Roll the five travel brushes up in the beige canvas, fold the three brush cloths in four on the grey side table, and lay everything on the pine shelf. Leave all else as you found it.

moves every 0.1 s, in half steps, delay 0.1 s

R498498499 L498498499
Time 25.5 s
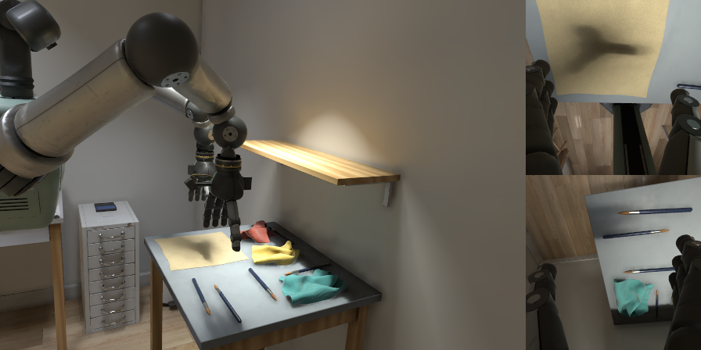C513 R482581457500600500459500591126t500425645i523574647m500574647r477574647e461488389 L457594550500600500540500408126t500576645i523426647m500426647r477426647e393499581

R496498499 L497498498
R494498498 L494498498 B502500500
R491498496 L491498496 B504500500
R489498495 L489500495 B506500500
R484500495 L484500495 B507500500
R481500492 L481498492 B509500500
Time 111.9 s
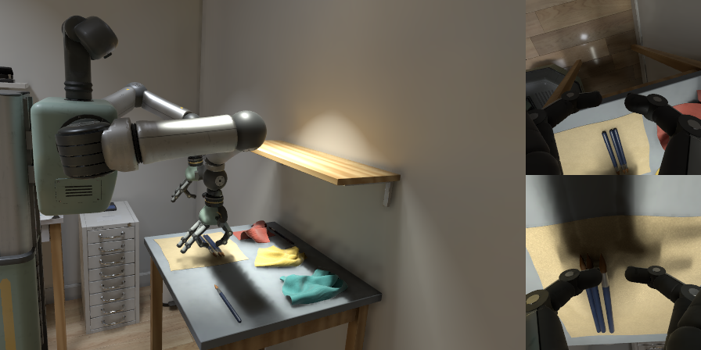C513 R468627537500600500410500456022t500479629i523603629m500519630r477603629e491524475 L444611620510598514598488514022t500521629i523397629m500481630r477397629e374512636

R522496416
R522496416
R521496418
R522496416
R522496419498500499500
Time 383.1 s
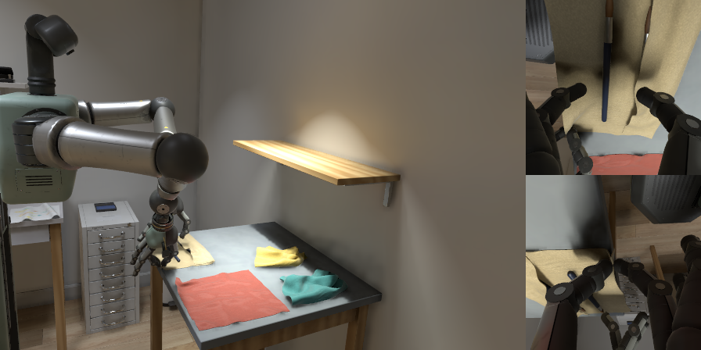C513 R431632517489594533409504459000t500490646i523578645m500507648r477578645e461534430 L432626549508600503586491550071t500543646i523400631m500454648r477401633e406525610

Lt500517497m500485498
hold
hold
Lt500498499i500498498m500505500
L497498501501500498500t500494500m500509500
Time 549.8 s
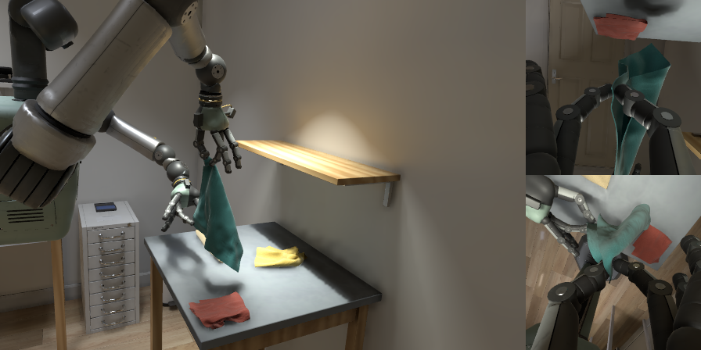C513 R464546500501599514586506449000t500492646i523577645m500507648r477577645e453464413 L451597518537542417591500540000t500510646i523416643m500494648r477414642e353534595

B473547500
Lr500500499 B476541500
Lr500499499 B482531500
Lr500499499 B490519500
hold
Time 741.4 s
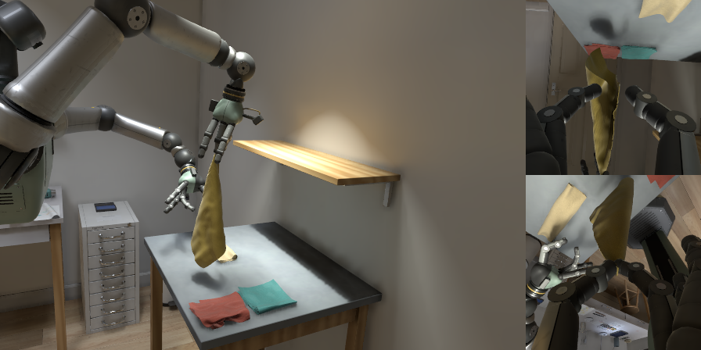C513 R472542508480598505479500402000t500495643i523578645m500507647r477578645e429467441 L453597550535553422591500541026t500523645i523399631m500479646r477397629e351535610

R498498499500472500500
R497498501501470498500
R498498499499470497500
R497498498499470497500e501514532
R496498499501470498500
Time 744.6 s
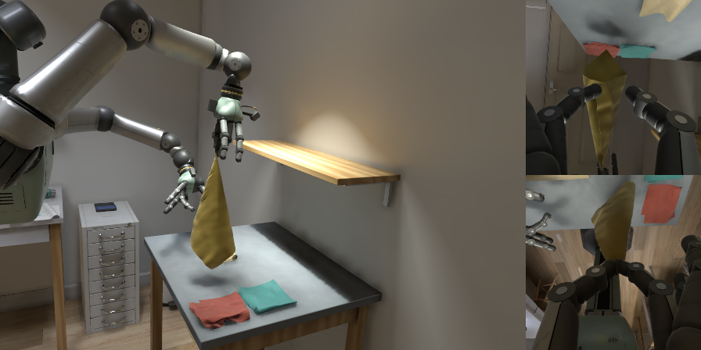C513 R472542509484598492549501413000t500495643i523578645m500507647r477578645e425471457 L452597549537551423590500543026t500523645i523399631m500479646r477397629e350536611

L479500474489480491500t500496499m500505499
L480498472488478490500t500500501i500497497m500499500r500499499
L484498470485478490500r500496496
L486498470485480490500m500498501r500496496
L489500469486480488500
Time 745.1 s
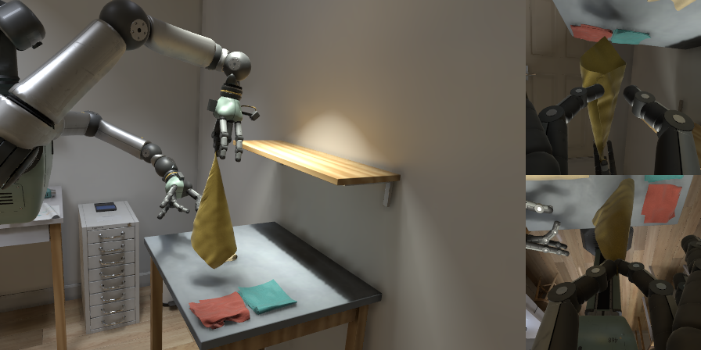C513 R472541509484598492549501413000t500495643i523578645m500507647r477578645e425471457 L448597542555539426580499559021t500521645i523400631m500482646r477400631e337542612

L492500468486480488500r500496497
L495500471486480488500t500500499
L498500470486480488500
L501502469489480488500r500499499
L503502466490480486500
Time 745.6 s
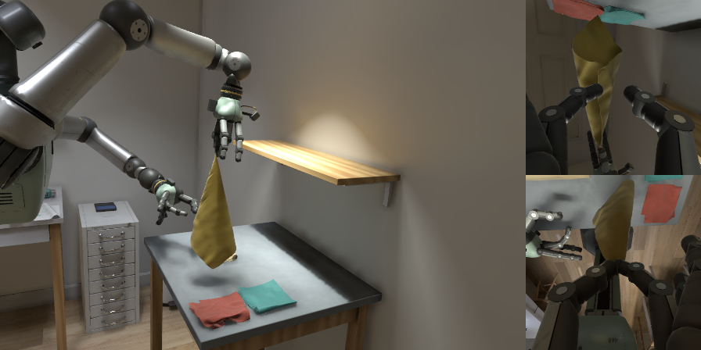C513 R472541509484598492549501413000t500495643i523578645m500507647r477578645e425471457 L448597535572523434568500574022t500521645i523400631m500481647r477397628e332548612

L506502466490480486500
L507502467492482487500
L508502469494484491500
L505502474495486492500
L503500481497490493500
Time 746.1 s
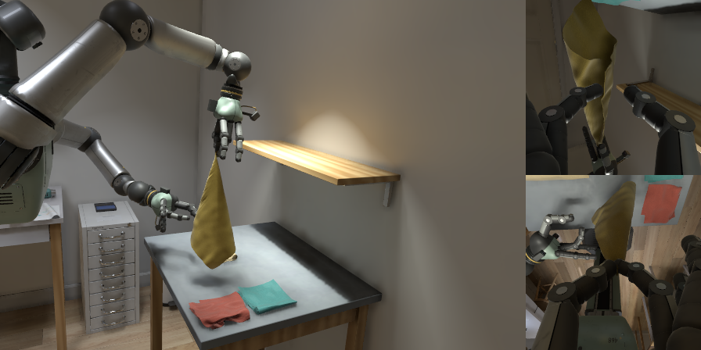C513 R472541509484598492549500413000t500495643i523578645m500507647r477578645e425471458 L450597527584510446554500584023t500521645i523400631m500481647r477397629e336557610

L502498489498494496500
L501498496
hold
hold
hold
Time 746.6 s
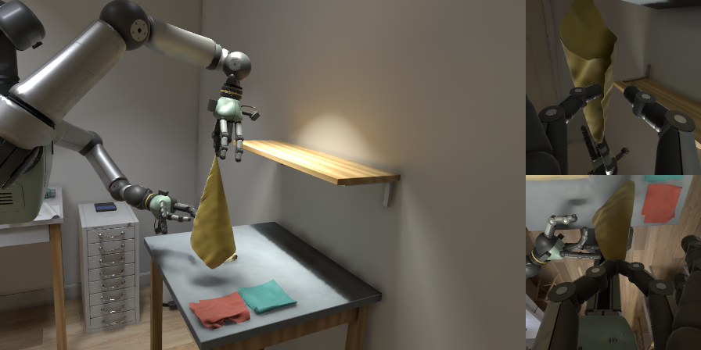C513 R472541509484598492549500413000t500495643i523578645m500507647r477578645e425471458 L451597525586507449551500586023t500521645i523400631m500481647r477397629e338561608

hold
hold
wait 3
L501498491
L504500483
L505500477e521506497
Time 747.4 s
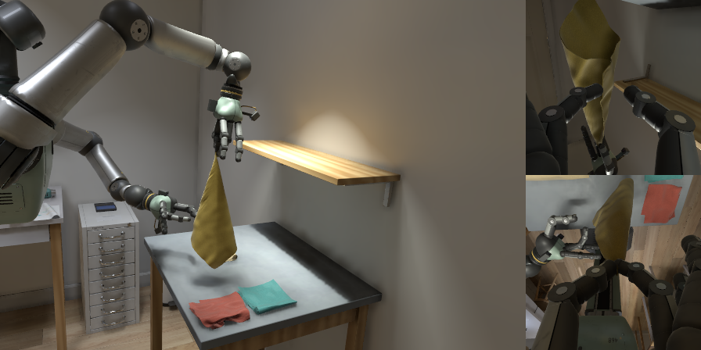C513 R472541509484598492549500413000t500495643i523578645m500507647r477578645e425471458 L451597525586507449551500586023t500521645i523400631m500481647r477397629e338561608

L506500476e524506496
L513500477501502498500
L518500480
L520500484500500500500
L518500488
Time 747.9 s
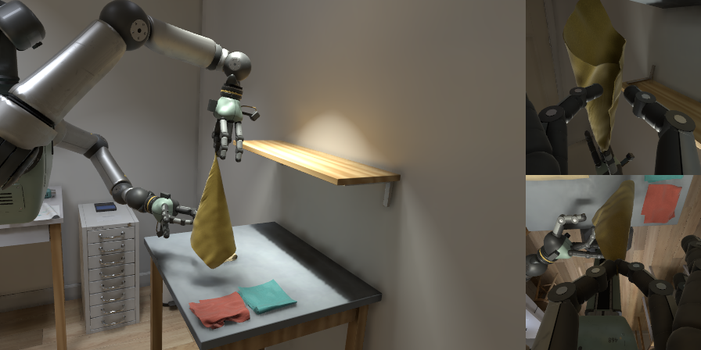C513 R472541509484598492549501413000t500495643i523578645m500507647r477578645e425471458 L454598520585507448552499586023t500521645i523400631m500481647r477397629e344563607

L514500490
L509498494
L503498495
hold
hold
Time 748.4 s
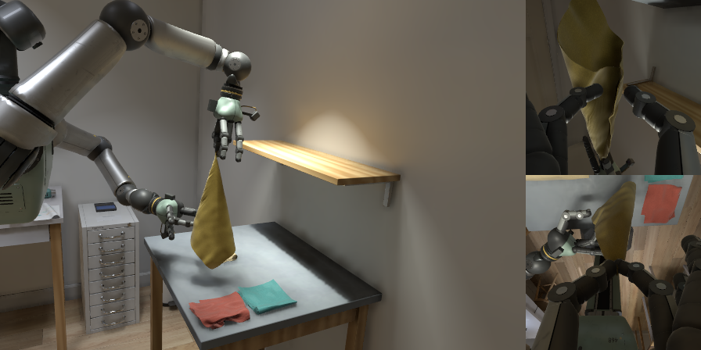C513 R472541509484598492549500413000t500495643i523578645m500507647r477578645e425471458 L457598518586507449552500586023t500521645i523400631m500481647r477397629e347565606

hold
Lt500497501i500498498m500504500
Lt500496501m500505500
Lt500496500m500506500
Lt500495500m500506500
Lt500494500m500506500
Lm500506500
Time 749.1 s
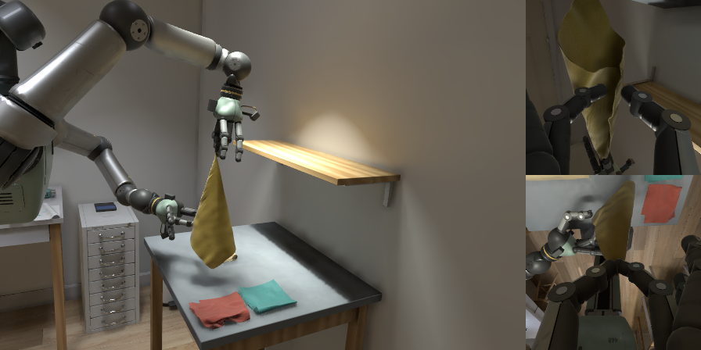C513 R472541509484598492549501413000t500495643i523578645m500507647r477578645e425471458 L457598518586507449552500586013t500517645i523400632m500486647r477397629e347565606

Lt500495500m500506500
Lt500494500m500506500
Lt500494500
Lt500494500m500505500
Lt500494499m500507499
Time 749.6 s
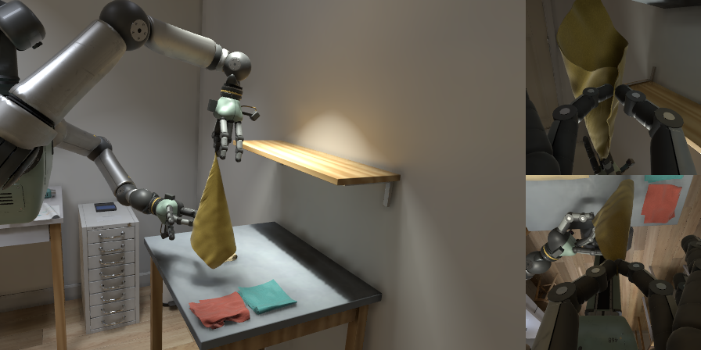C513 R472541509484598492549501413000t500495643i523578645m500507647r477578645e425471458 L457598518586507449552500586000t500510646i523400632m500493648r477397629e347565606

Lt500493499
Lt500493497m500510495r500501501
Lt500483492i500500499m500525486r500504504
Lt500474485i500503502m500538474r500506505
Lt500471483i500505504m500542470r500506505
Li500505504r500506505
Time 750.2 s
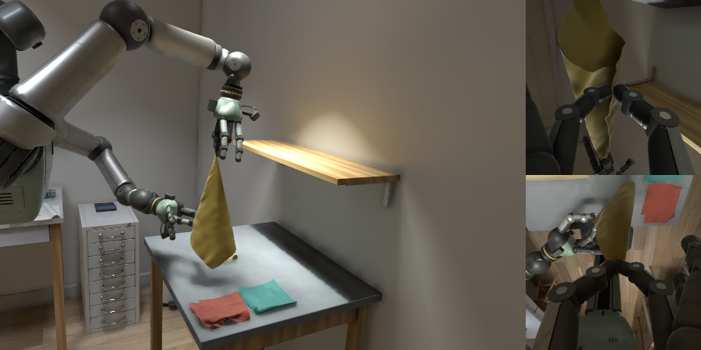C513 R472541509484598492549501413000t500495643i523578645m500507647r477578645e425471458 L457598518586507449552500586000t500509646i523402633m500494648r477399630e347565606

Lt500473483i500503502m500540471r500506505
Li500503502r500506505
Lr500506504
Li500503502r500504503
Li500503502r500503502
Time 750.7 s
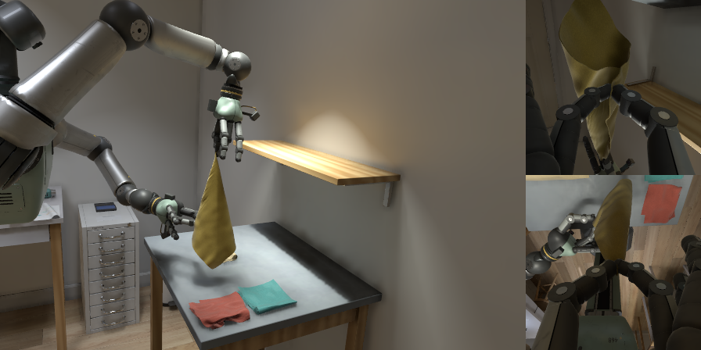C513 R472541509484598492549500413000t500495643i523578645m500507647r477578645e425471458 L457598518586507449551500586000t500506645i523410639m500494648r477409638e347565606

Lr500503502
Lr500501501
Lr500501501
hold
Lr500500499
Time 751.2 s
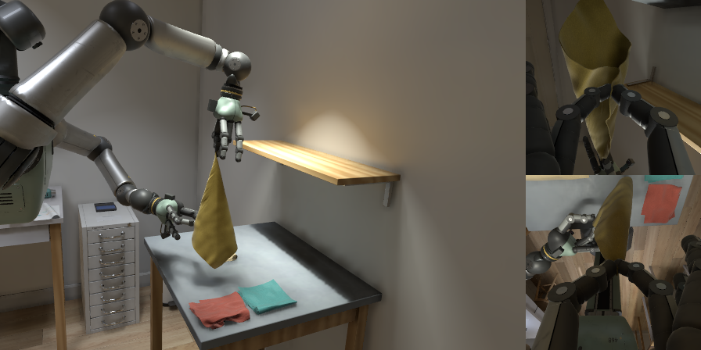C513 R472541509484598492549500413000t500495643i523578645m500507647r477578645e425471458 L457598518586507449551500586000t500506645i523413641m500494648r477412640e347565606

Lr500499499
Lr500500499
Lr500505503
hold
Lr500506503
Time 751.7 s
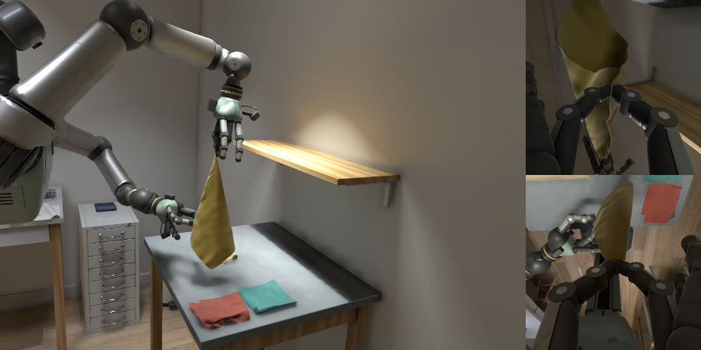C513 R472541509484598492549501413000t500495643i523578645m500507647r477578645e425471458 L457598518586507449551500586000t500506645i523413641m500494648r477414641e347565606

hold
R498500496501498498500 L498498499
R499500494502496497500 L497496505505502503500r500503501
R500500493506492494500 L494492513509506508500r500503501
R500502493510488492500 L490486522512508510500
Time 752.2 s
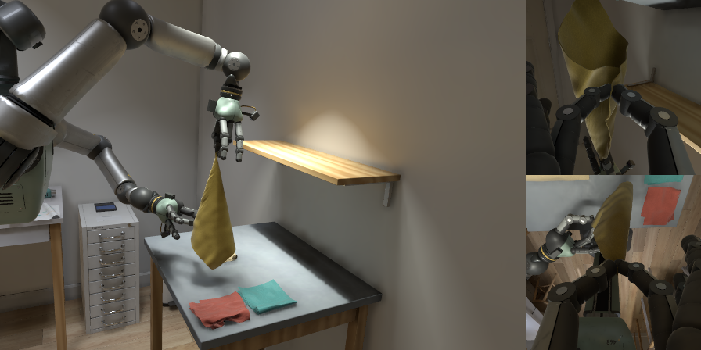C513 R472542509486599493550501414000t500495643i523578645m500507647r477578645e425471456 L457598519585510448553499585000t500506645i523413641m500494648r477420644e347564606

R500502493513486492500 L489484528516510513500
R500504493513484492500 L489482531516510515500
R500504493513484492500 L489482531516510515500
R500506493514484490500 L489480531516510515500
R502506494514484490500 L489480531515510514500
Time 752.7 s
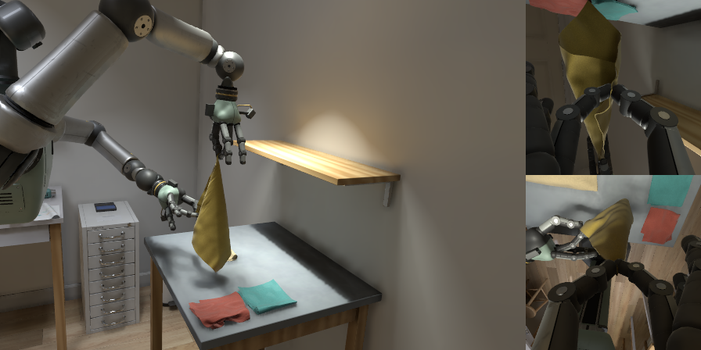C513 R473543508494600502562505422000t500495643i523578645m500507647r477578645e431468443 L454594527578528443560494580000t500506645i523413641m500494648r477422645e340551611

R502508494514484490500 L488478533516510515500
R500512493513484492500 L487478535516510515500
R500514493513484492500 L489476536516510515500
R500516493514484490500 L489478536516510515500e501460503
R500516493514484490500 L491476532516510515500
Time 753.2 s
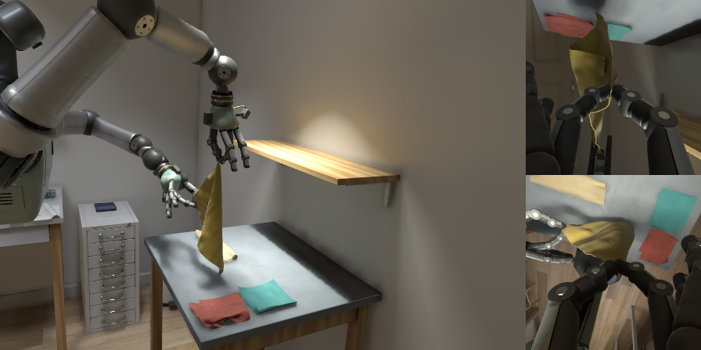C513 R473547508502599514574508433000t500495643i523578645m500507647r477578645e436469429 L451589537567546442568492573000t500506645i523413641m500494648r477422645e335541612

R501518491513484492500 L493474533516510515500m500541470
R503518492513484492500 L494474527516512515500
R502520494513484492500 L495474526517512514500
R502522494513486492500 L496470524517510514500
R500522493514484490500 L497468522516510515500
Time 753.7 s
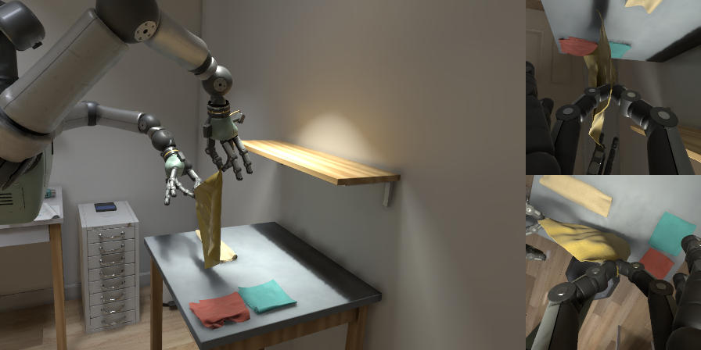C513 R474552507507596526584508446000t500495643i523578645m500507647r477578645e440471417 L449583546554563445576491564000t500506645i523413641m500494648r477422645e337532612

R501522491514484490500 L499470521516510515500
R501524491514484490500 L499470516518510516500
R503524492513484492500 L501470513516510515500
R503522492513484492500 L503470509516510515500
R502522494513484492500 L505474508516510515500
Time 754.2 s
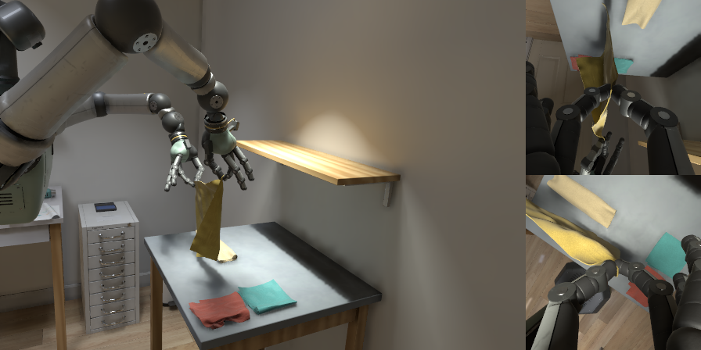C513 R475559506510591539592506461000t500495643i523578645m500507647r477578645e444476407 L448576552539578451582494556000t500506645i523413641m500494648r477422645e346523611

R502524494514484490500 L506476506519510515500
R503524492514484490500 L507476504519510515500
R503522492513486492500 L506478502516510515500
R500520493510488492500 L504480501513508513500
R499516494510488492500 L503482502512508510500
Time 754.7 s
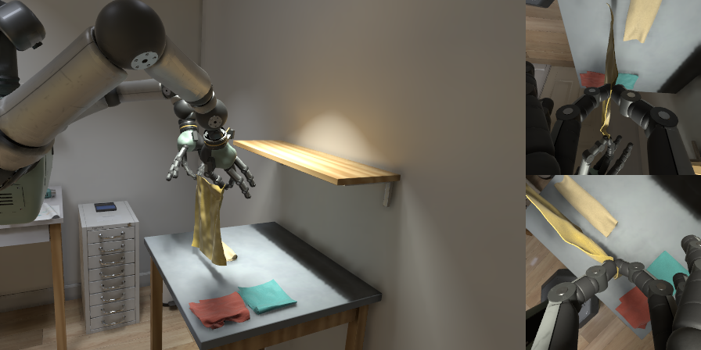C513 R476565505511585551597502475000t500496643i523578645m500507647r477578645e447483398 L450570554524589461588498548000t500506645i523413641m500494648r477422645e360512605

R499512497509490494500 L502488501511506509500e534464474
R499510497505492496500 L501490498507504507500e524466478
L500494500505502503500
hold
hold
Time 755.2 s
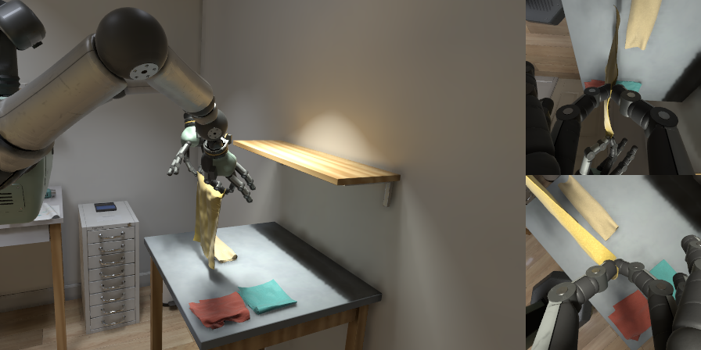C513 R476568505511582556598499482000t500495643i523578645m500507647r477578645e449486394 L451568554516593467590500544000t500506645i523413641m500494648r477422645e366504600

L497498498
hold
hold
hold
hold
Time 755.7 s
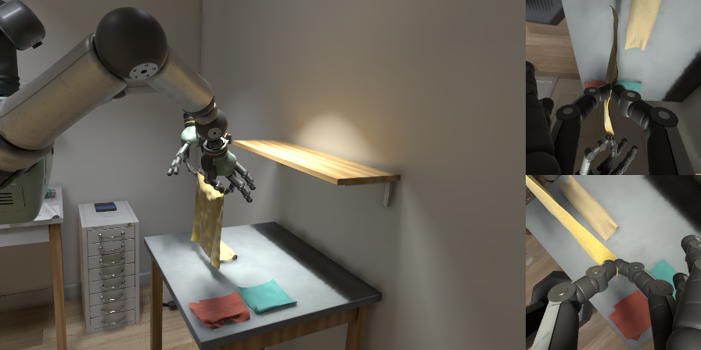C513 R476568505511582556598500482000t500495643i523578645m500507647r477578645e449486394 L451568554517593467590500544000t500505645i523413641m500494648r477422645e366504600

hold
hold
R497498501 L497498501
hold
hold
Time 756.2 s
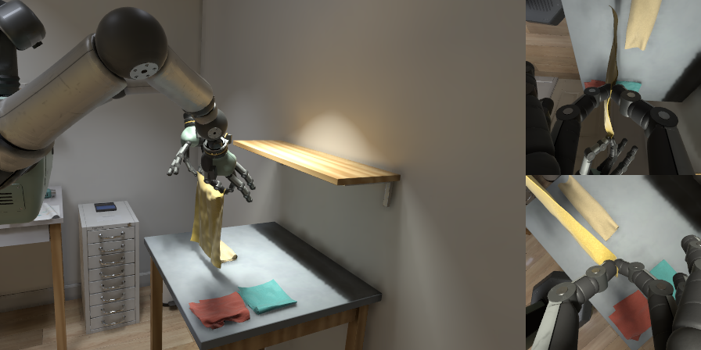C513 R476568505511582556598499482000t500495643i523578645m500507647r477578645e449486395 L451568555517593466590500544000t500505645i523413641m500494648r477422645e366504600

L498500499
hold
hold
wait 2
R502506501 L502506501
R505516503 L505516503
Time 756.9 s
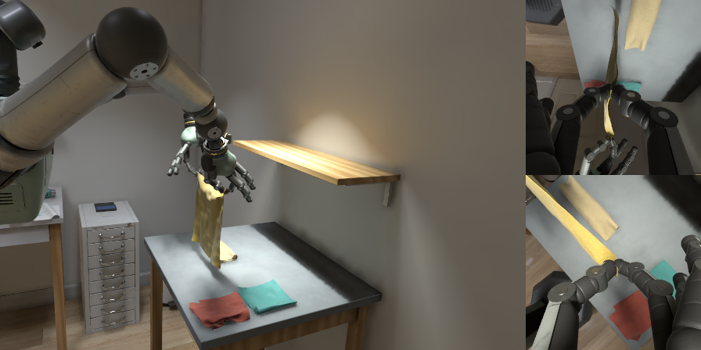C513 R476568505511582556598499482000t500496643i523578645m500507647r477578645e449486395 L451568555517593466590500544000t500505645i523413641m500494648r477422645e366504600

R505524503 L508526503
R503530502 L504530501
R498530499 L497530498
R489526495 L489528495
R480526490 L480528490
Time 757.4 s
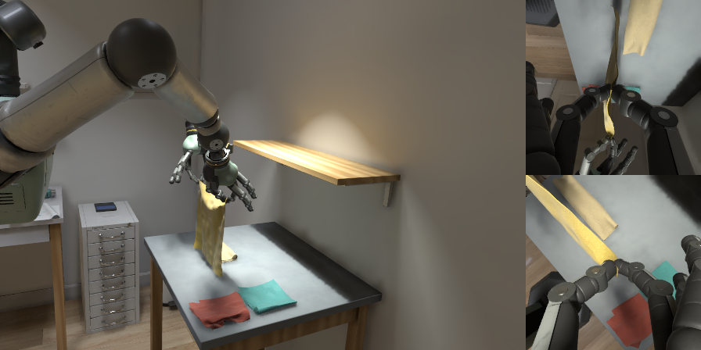C513 R477575506511582556598500482000t500496643i523578645m500507647r477578645e451489397 L452576555516593466590500544000t500505645i523413641m500494648r477422645e368507600

R474524485 L474524485
R472524484e509522487 L472524484
R471524486e513532484 L471524486
R472526484 L474524485
R474526485 L474524485
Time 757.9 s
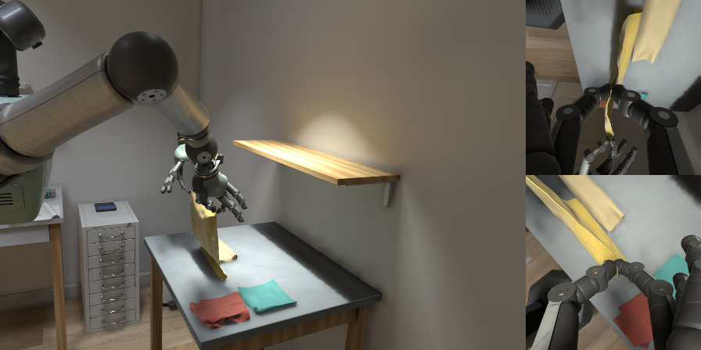C513 R471583503511582556598500481000t500496643i523578645m500507647r477578645e453494393 L445583552517593467590500544000t500505645i523413641m500494648r477422645e364512603

R475524486 L474524485
R474526488e510524495 L473524487
R474526488e513534492 L474524488
R475524486500502500500e510528492 L475524486
R474522485497502501500e507516497 L474524485
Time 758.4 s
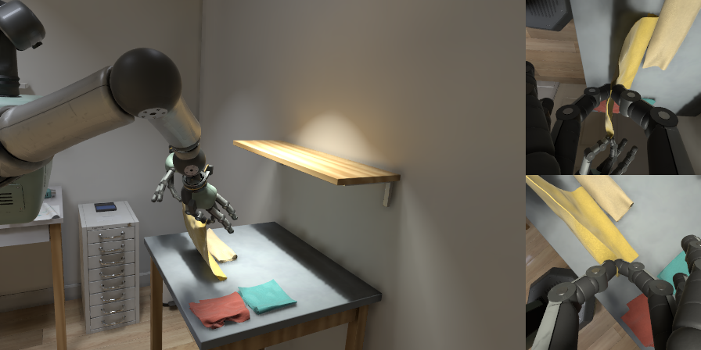C513 R464590500511582556598500481000t500496643i523578645m500507647r477578645e455500390 L439590549517593467590500544000t500505645i523413641m500494648r477422645e360516606

R474522485e505510503 L474522485
R473522487 L473522487
R473522487500502500500 L474522485
R472522484 L474522485502500501500
R472520484e506524494 L472520484
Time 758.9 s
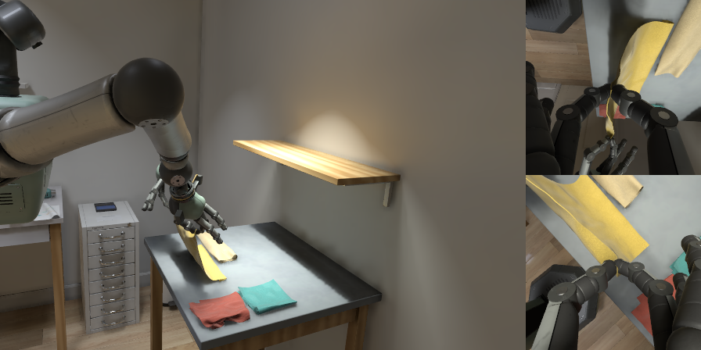C513 R457596496512583555598500480000t500495643i523578645m500507647r477578645e456503390 L432597545517593467590500544000t500505645i523413641m500494648r477422645e357519607

R474518485497500501500e509530494 L472518484
R471520486 L469520485e491504503
R471518486 L471518486
R469518485500502500500 L471516486
R474514485 L474516485
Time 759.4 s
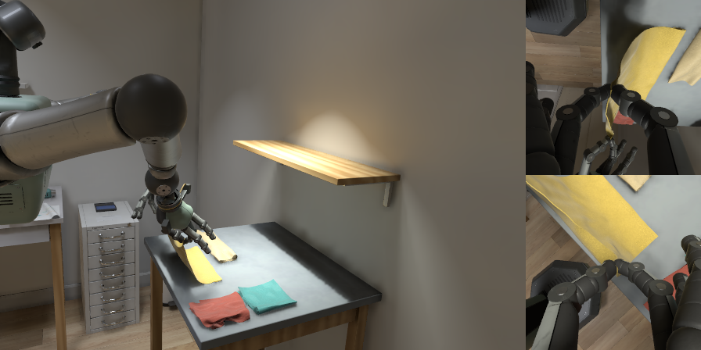C513 R450602492512584554598500479000t500496643i523578645m500507647r477578645e458509388 L425602541516593467590500544000t500505645i523413641m500494648r477422645e355521608

R475512486 L475514486
R480510490499500502500 L480510490
R486508493 L486506493
L493502496502500501500
hold
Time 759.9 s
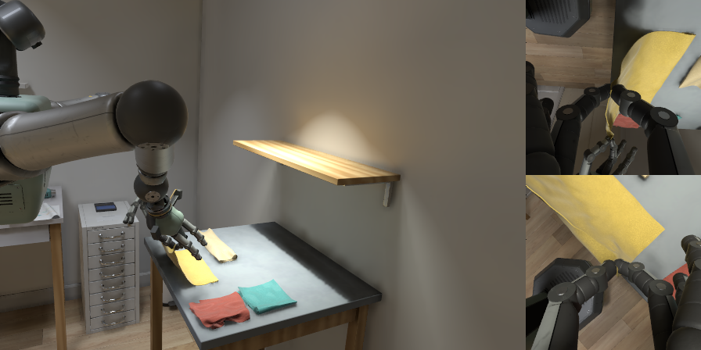C513 R445605490511584553598500478000t500496643i523578645m500507647r477578645e458511387 L420606539516593467590500544000t500505645i523413641m500494648r477422645e353523609

hold
L498498499
hold
hold
hold
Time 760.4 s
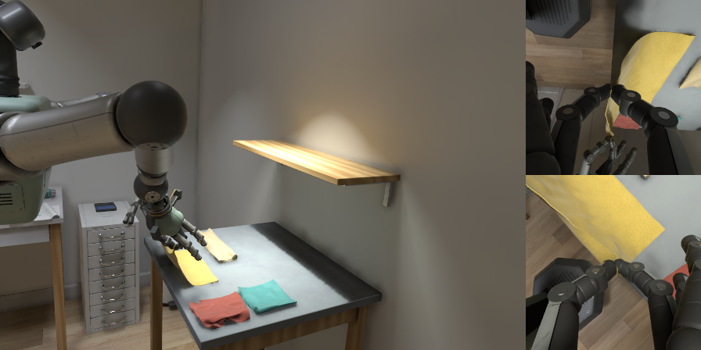C513 R445605490511584553598500478000t500496643i523578645m500507647r477578645e458511388 L420605539516593468590500544000t500505645i523413641m500494648r477422645e353523609

hold
R500500500497502501500 L502502501
R503502502496504499500 L505504503
R506506506494506501500 L510506507502500501500
R508508505492508502500 L511508509504500501500
R510508507491508503500 L513510509504500501500
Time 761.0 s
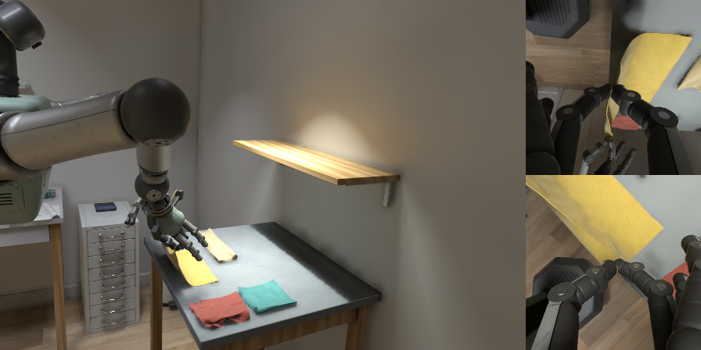C513 R446606490512585551597500476000t500496643i523578645m500507647r477578645e459510391 L421606540516594468590500544000t500505645i523413641m500494648r477422645e354523609

R512508508491508503500 L515510510503500502500
R512510508492508502500 L515512510503500502500
R514512507492508502500 L517512511504500501500
R516512508492508505500 L517512511504500501500
R518512509492508505500 L518514509503500502500
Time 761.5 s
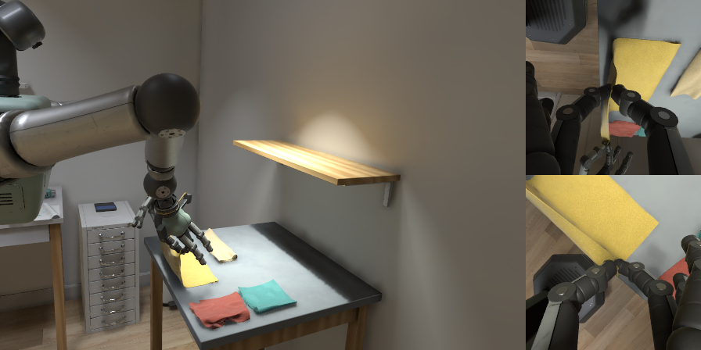C513 R450609492513590542595501469000t500495643i523578645m500507647r477578645e461508401 L426610543514595472590500544000t500505645i523413641m500494648r477422645e359524608

R520516510492508502500 L520516510505500503500
R521516511492508502500e504496541 L521516511
R521516511491508503500 L521514511504500501500
R521516511491508503500 L520516510504498501500
R521516511493508503500 L520518510503498502500e527500489
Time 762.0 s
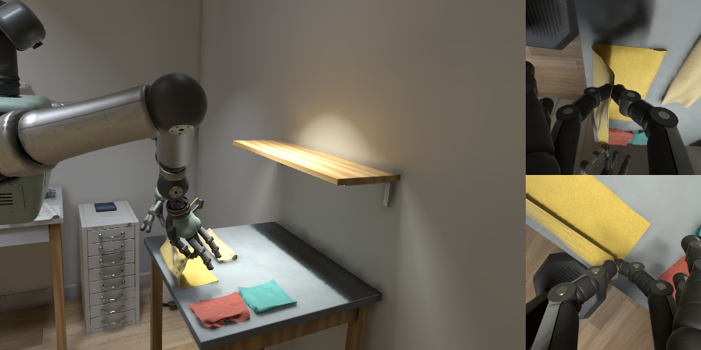C513 R456613495513593535593501462000t500495643i523578645m500507647r477578645e462507410 L431614546513596474590500545000t500505645i523413641m500494648r477422645e365525606

R521518509493508503500 L518518509503500502500
R519520508493508503500 L518518509504500501500
R516520508493506503500 L518518509504500501500
R516518508492506502500 L518518509
R518520509493506500500 L518520509503500502500
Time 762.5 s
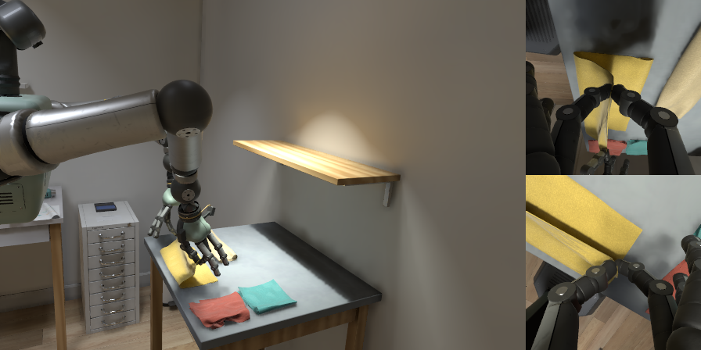C513 R462619498512596526589501455000t500495643i523578645m500507647r477578645e464510418 L437620549511597478589500545000t500505645i523413641m500494648r477422645e371526603

R518522509494506501500 L515522510
R517522506493506503500 L516522508504500501500
R516520505494506501500 L514520507
R513518506496504502500 L511518505
R509514504497504501500 L507514504502500501500
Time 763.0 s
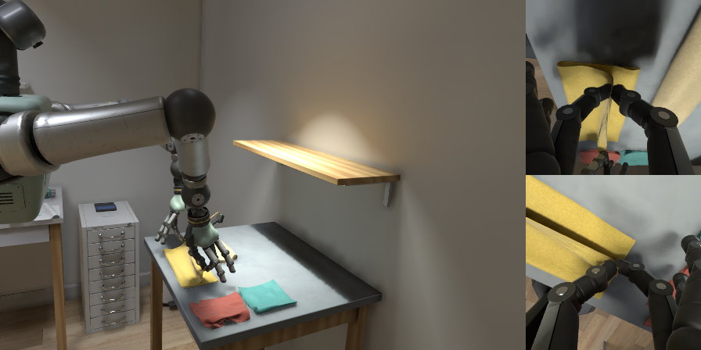C513 R467625501512597520587500450000t500495643i523578645m500507647r477578645e464513426 L442626552510598481589500545000t500505645i523413641m500494648r477422645e376528601

R506510502497502501500 L505508503
L503504502
hold
hold
hold
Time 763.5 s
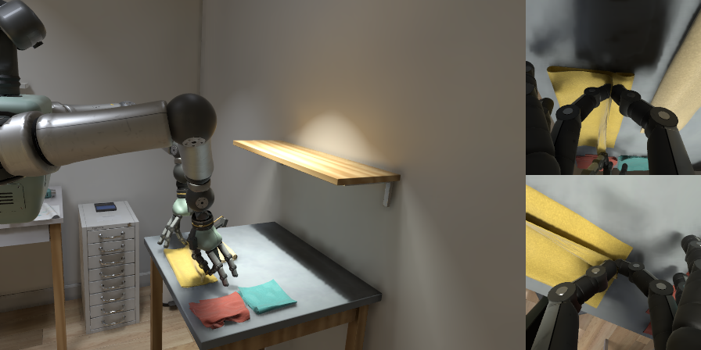C513 R469628502511598518586500449000t500495643i523578645m500507647r477578645e464515428 L444629553510598481589500545000t500505645i523413641m500494648r477422645e377530600

R499488497501500498500 L496486495
R499476497504498498500 L495474492
R499462497504496498500 L495462492498500499500
R498454496506494499500 L495454492
R498452496507494497500 L495450492498500499500
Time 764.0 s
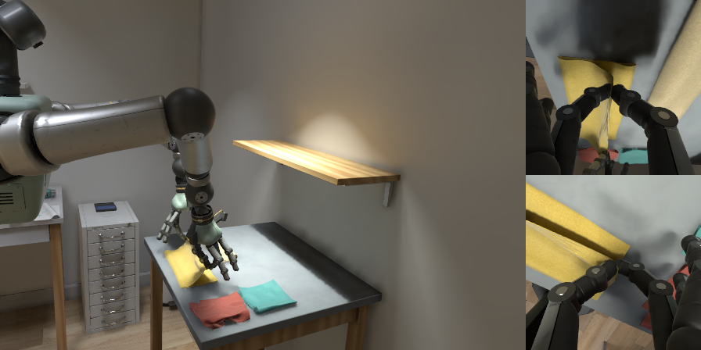C513 R469622502512597520587500450000t500495643i523578645m500507647r477578645e464512426 L444623552510598480589500545000t500505645i523413641m500494648r477422645e376527601

R499452497507494497500 L497450493498500499500e492474502
R499454497507494497500 L499452494498500499500e493474500
R501452498507494497500 L499452497498500499500e493478500
R500450500507494497500 L500450500497500498500e489480502
R502450501508494498500 L500450500
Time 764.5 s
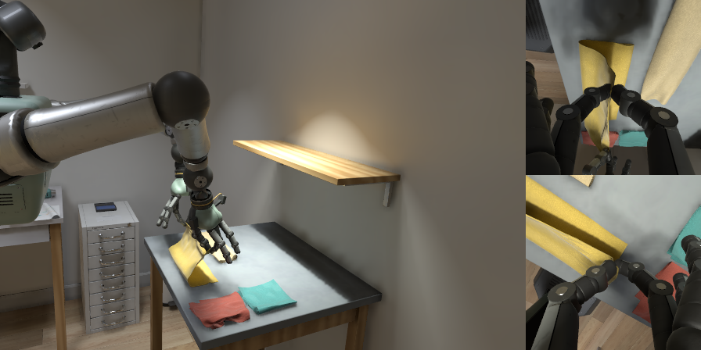C513 R469609502513595527590500456000t500495643i523578645m500507647r477578645e462506418 L443610551512597479589499546000t500505645i523413641m500494648r477422645e373521601

R504452501508492498500 L504452501497500498500
R507452500508492495500e489478476 L506452502496500499500
R508452503508492495500 L507452504496502499500
R508452503508492498500 L508452503497502498500
R508452503508494498500 L509452504
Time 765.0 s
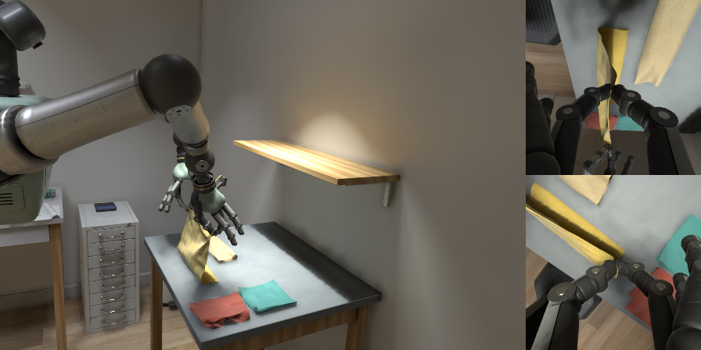C513 R471597502513593535593501462000t500496643i523578645m500507647r477578645e460500410 L445597552513596475589500545000t500505645i523413641m500494648r477422645e370516602

R508452503507494497500 L509452504498500499500
R511454502507492497500 L509452504497500498500
R514452504507492497500 L510452507
R514452507507494497500 L513450509497500498500
R514452507507494497500 L514452507e505474489
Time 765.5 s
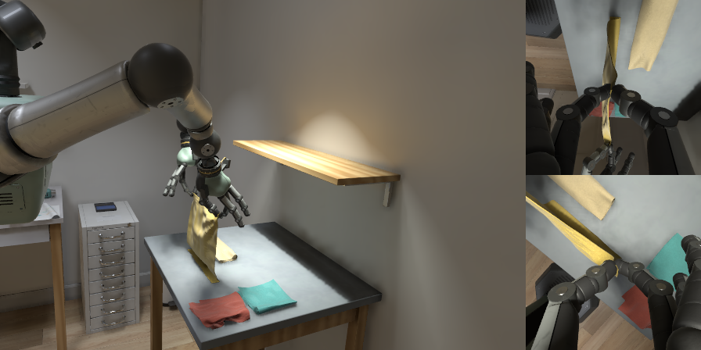C513 R474584504513590542595501468000t500496643i523578645m500507647r477578645e457496403 L448584553514595473589499545000t500505645i523413641m500494648r477422645e369511601

R517454506508494495500 L516454508497500498500e510472485
R519458508508494495500 L519458508e510472485
R521462509508494498500 L520462510497500498500e509470482
R522466510508492498500 L521464511497502498500e512474482
R527468513507492497500 L526468515
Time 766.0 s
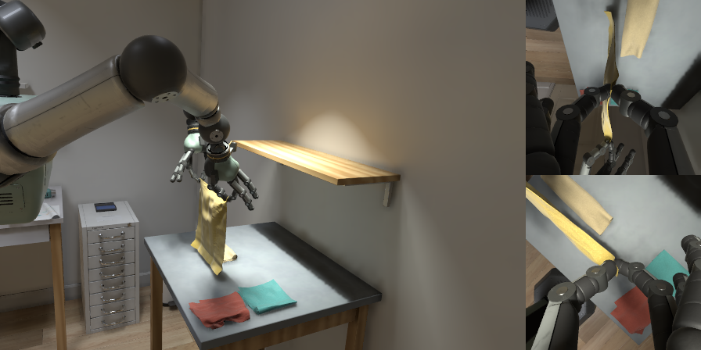C513 R479573507513586549597500474000t500496643i523578645m500507648r477578645e455494400 L453573556516594470589499545000t500505645i523413641m500494648r477422645e369504598

R531470515507494497500 L530472517498500499500
R531478515507494497500 L530476517497500498500
R527482513507494497500 L528480516
R522486510507496497500 L523486513498500499500
R516490505504498498500 L514490507
